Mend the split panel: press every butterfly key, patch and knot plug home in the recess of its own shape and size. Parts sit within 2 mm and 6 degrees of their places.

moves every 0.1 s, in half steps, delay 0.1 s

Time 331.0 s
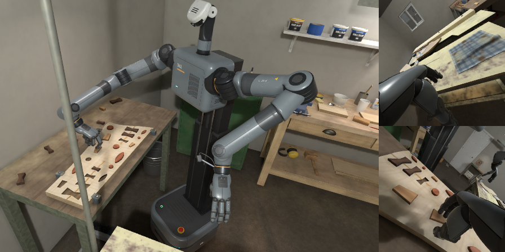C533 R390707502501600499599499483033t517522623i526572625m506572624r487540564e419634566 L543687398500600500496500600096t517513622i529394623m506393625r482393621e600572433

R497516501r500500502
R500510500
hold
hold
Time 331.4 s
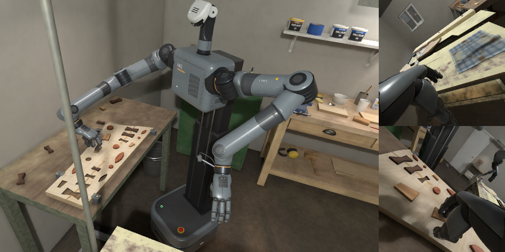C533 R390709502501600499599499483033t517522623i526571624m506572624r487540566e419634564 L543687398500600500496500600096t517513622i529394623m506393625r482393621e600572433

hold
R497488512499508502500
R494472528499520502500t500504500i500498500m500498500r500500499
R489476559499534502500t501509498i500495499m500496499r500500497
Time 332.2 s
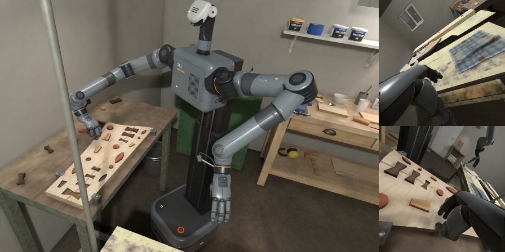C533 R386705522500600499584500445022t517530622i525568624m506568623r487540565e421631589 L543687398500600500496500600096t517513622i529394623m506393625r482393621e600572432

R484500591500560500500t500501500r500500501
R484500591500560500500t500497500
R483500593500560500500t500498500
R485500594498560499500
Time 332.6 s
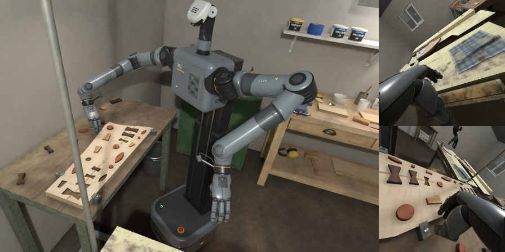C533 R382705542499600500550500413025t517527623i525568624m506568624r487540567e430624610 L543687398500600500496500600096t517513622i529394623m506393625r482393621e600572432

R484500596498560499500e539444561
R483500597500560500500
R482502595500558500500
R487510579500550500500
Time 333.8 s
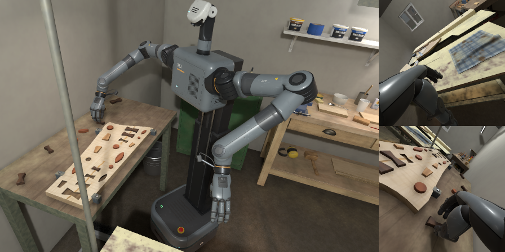C533 R376711574499600499478499402026t517525623i525568624m506568624r487540567e443610628 L543687398500600500496500600096t517513622i529394623m506393625r482393621e600572432

hold
hold
R500510500
R502520501501500498500t500502500i500498500m500498500
R502524501t500504500i500496500m500495500
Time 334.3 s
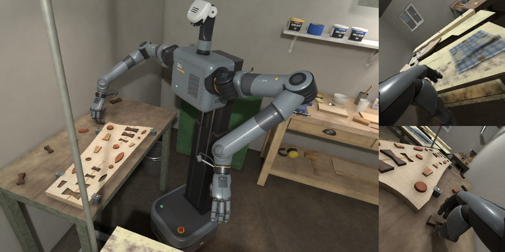C533 R376713575499600500478500402026t517525623i525568624m506568624r487540567e443611628 L543687398500600500496500600096t517513622i529394623m506393625r482393621e600572432

R500524500
R500516500t500503500i500496500m500495500
R500506500t500503500i500496500m500495500
R502502501i500496500m500495500
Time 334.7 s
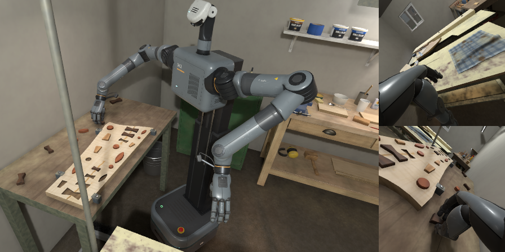C533 R376717575500600500478500402018t517529623i525564624m506563624r487540567e443615627 L543687398500600500496500600096t517513622i529394623m506393625r482393621e600572432

Rt500503500i500496500m500495500
Rt500503500i500496500
Rt500501500i500499500m500499500
Rt500506498i500498499m500498498r500500498
Rt501511496i500496498m500496497r500500497
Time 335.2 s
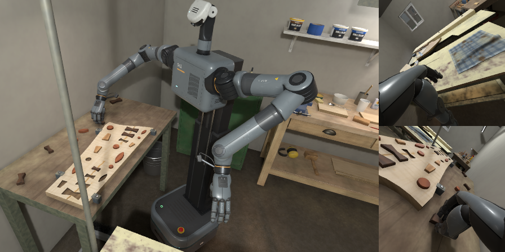C533 R376717575500600500478500402012t517531624i525560625m506559625r487540567e444615627 L543687398500600500496500600096t517513622i529394623m506393625r482393621e600572432

Rt501512496i500495498m500495497
Ri500494498m500494498r500500497
R498494499r500500497
R498468499e496468505
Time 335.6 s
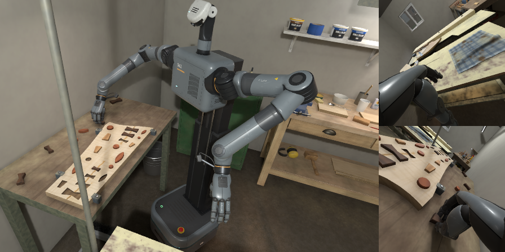C533 R376717575500600500478500402010t517533622i525560624m506559624r487540564e444615627 L543687398500600500496500600096t517513622i529394623m506393625r482393621e600572432

R501444492r500500497e494444508
R509440460e488444501
R517452429e480456491
R517472407r500501497e476472485
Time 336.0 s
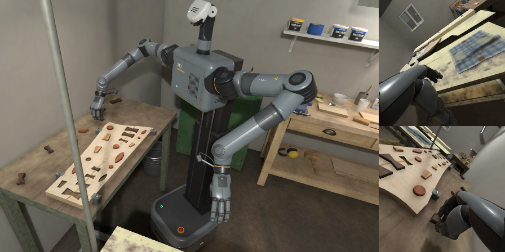C533 R377707571500600500478500402010t517533623i525560624m506558624r487540560e442606628 L543687398500600500496500600096t517513622i529394623m506393625r482393621e600572432

R521492398e474498480
R520500395e475514478
R520500395e476526476
R523498394497500501500r500502499
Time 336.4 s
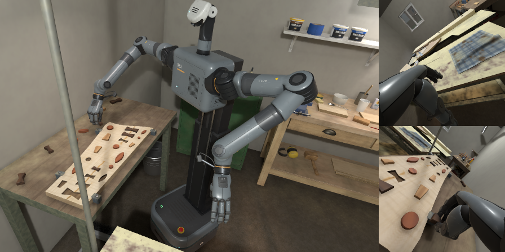C533 R382704550500600500478500402010t517533623i525560624m506558624r487541557e436604623 L543687398500600500496500600096t517513622i529394623m506393625r482393621e600572432

R523500394
R523500394
R523498394
R522500396
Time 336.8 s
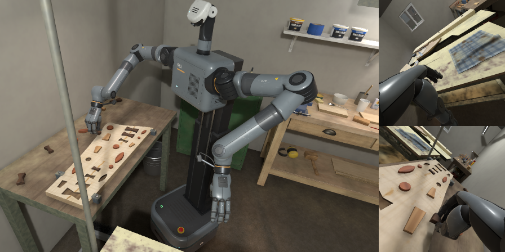C533 R387704526500600500478500402010t517533623i525560624m506558624r486543556e432615617 L543687398500600500496500600096t517513622i529394623m506393625r482393621e600572432

R520500395
R522500396
R522498396
R522500396
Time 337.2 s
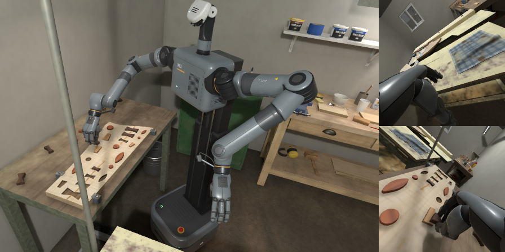C533 R391704503500600500478500402010t517533623i525560624m506558624r486543556e430631605 L543687398500600500496500600096t517513622i529394623m506393625r482393621e600572432

R522500396
R522498396
R522498396
R522500396
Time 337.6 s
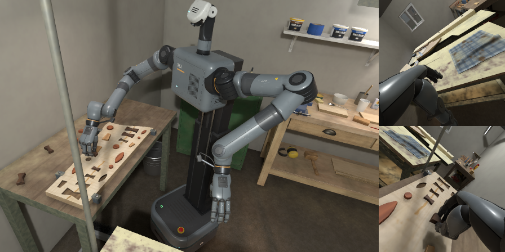C533 R396704480501600500478500402010t517533623i525560624m506558624r486543556e428641588 L543687398500600500496500600096t517513622i529394623m506393625r482393621e600572432

R523500399500498500500
R520500410
R516502426
R511514457
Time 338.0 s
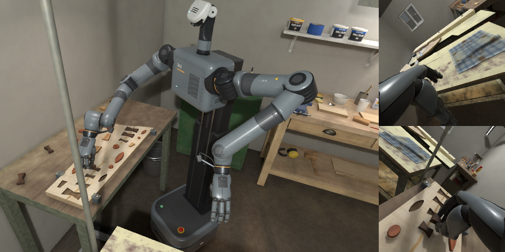C533 R401704458501600500479500402010t517533623i525560624m506558624r486543556e428646568 L543687398500600500496500600096t517513622i529394623m506393625r482393621e600572432

R505522485
R500516500
hold
hold
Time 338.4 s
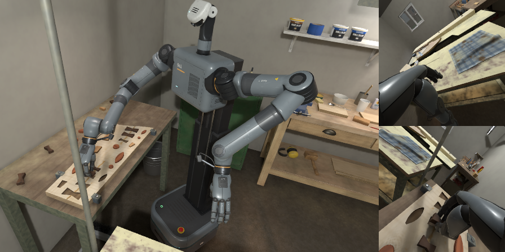C533 R402708452501600500479500402010t517533623i525560624m506558624r486543556e429647561 L543687398500600500496500600096t517513622i529394623m506393625r482393621e600572432

hold
hold
hold
hold
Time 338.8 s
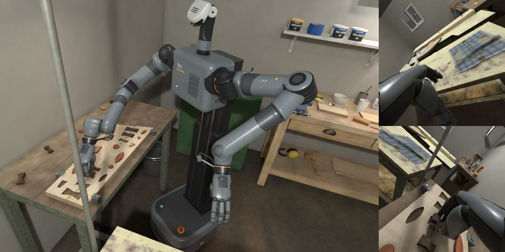C533 R402708452501600500479500402010t517533623i525560624m506558624r486543556e429647562 L543687398500600500496500600096t517513622i529394623m506393625r482393621e600572432

R500502500497490503500
R501504498494482504500
R501506498496488500500
R500506500498496499500
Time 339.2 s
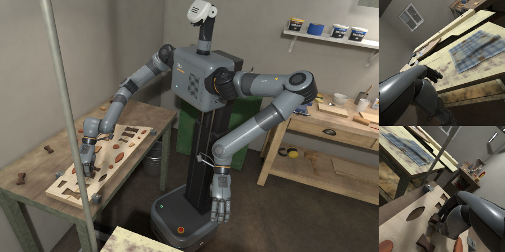C533 R402708452499600497486497401010t517533623i525560624m506558624r486543556e428646562 L543687398500600500496500600096t517513622i529394623m506393625r482393621e600572432

R500508500
R499508502
R499508502
R500508500
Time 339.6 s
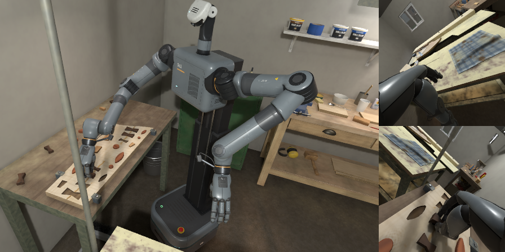C533 R402710452499600497487496401010t517533623i525560624m506558624r486543556e429646562 L543687398500600500496500600096t517513622i529394623m506393625r482393621e600572432

hold
hold
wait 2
R500500500
hold
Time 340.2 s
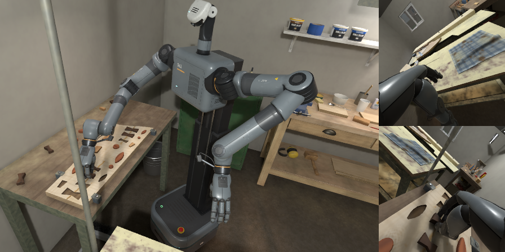C533 R402711452500600497487497401010t517533623i525560624m506558624r486543556e429647562 L543687398500600500496500600096t517513622i529394623m506393625r482393621e600572432

hold
Rt500505499i500497499m500497498
R500502500t500501500i500499500m500499500
Rt500499500i500501500m500501500
R500500500t500499500i500502500m500502500
R500496500t500498500i500503500m500503500
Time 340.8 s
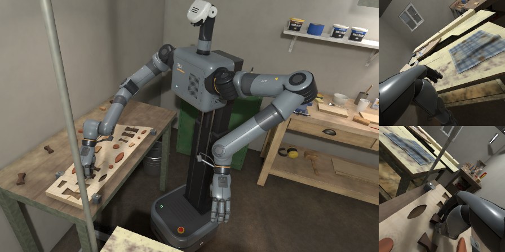C533 R402711452500600497487497401012t517531623i525561624m506559625r486543556e429647562 L543687398500600500496500600096t517513622i529394623m506393625r482393621e600572432

R500494500t500498500i500503500m500503500
R499486502
R500480504i500502500m500504500r500498504
R502484514503500499500i500502500m500504500r500497506
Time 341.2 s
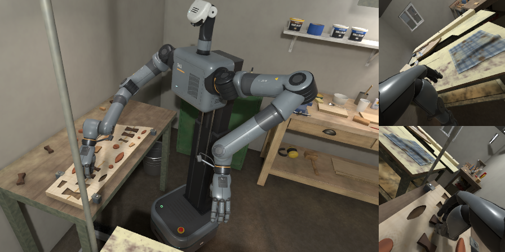C533 R402710452500600497487497401018t517529623i525564624m506562625r486543556e429646562 L543687398500600500496500600096t517513622i529394623m506393625r482393621e600572432

R504490526505500498500r500498507
R503500523r500499506
R502508514t500499500r500500505
R501514507
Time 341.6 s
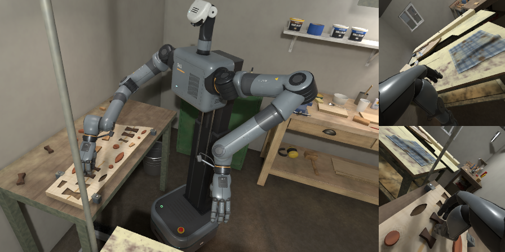C533 R403707456500600499487499401021t517529623i525566624m506566625r487540563e428646566 L543687398500600500496500600096t517513622i529394623m506393625r482393621e600572432

R499516502
R500512500t500499501
hold
Ri500502501
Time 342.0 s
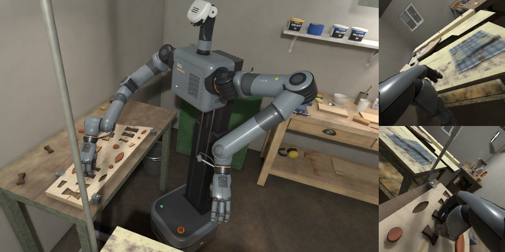C533 R403709457500600498487498401021t517528623i525565624m506565624r487540566e428646566 L543687398500600500496500600096t517513622i529394623m506393625r482393621e600572432

R500508500503500499500m500501501
hold
R500504504t500498500i501506501m500504501
R493488515502504501500t500493500i501513501m500511501e492492514
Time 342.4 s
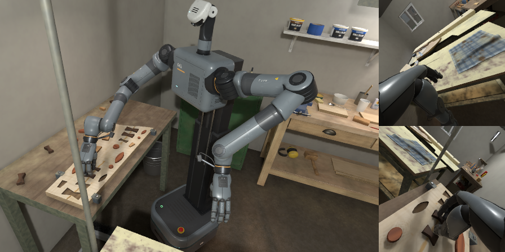C533 R403709456501600498487499401021t517527624i525564624m506565624r487540566e428646566 L543687398500600500496500600096t517513622i529394623m506393625r482393621e600572432

R482472527502512501500i501513500m500512500
R462474551500520500500i501506500m500507500
R448490578501526498500i500499500m500501500
R442500590501532498500m500498500
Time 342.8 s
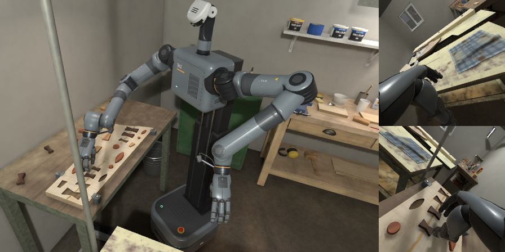C533 R399705463500600499479499402039t517521624i526577625m506576625r487540566e427645572 L543688398500600500496500600096t517513622i529394623m506393625r482393621e600572433

R440500589500534500500t500499500i500498500
R439502589500534500500
R439502587500536500500
R440500585500536500500m500499500
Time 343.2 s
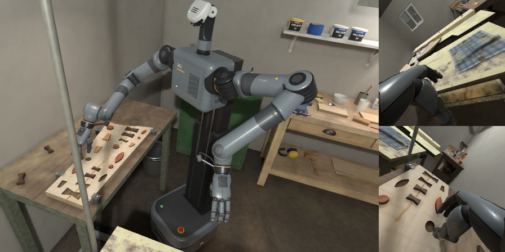C533 R385705483501600499455499411038t517520624i526574625m506575625r487540566e430644587 L543687398500600500496500600096t517513622i529394623m506393625r482393621e600572433

R439500587502536501500
R440500590502536501500
R440502590500534500500
R439502587500534500500e510486533
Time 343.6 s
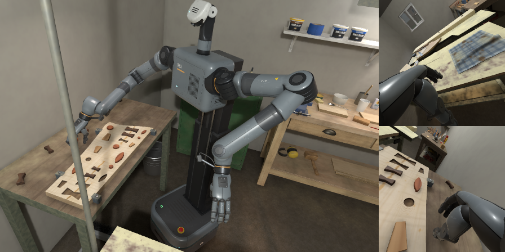C533 R372705502500600499432500427038t517520624i526574625m506574625r487540566e433643597 L543687398500600500496500600096t517513622i529394623m506393625r482393621e600572433

R440502585502532501500
R449508576502528501500
R460518561502524501500
R478526534500516500500
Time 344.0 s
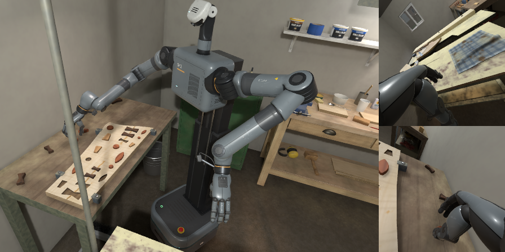C533 R359706520500600499417500445038t517520624i526574625m506574625r487540566e436640603 L543687398500600500496500600096t517513622i529394623m506393625r482393621e600572432

R493528510500508500500
R500518500
R501506498
hold
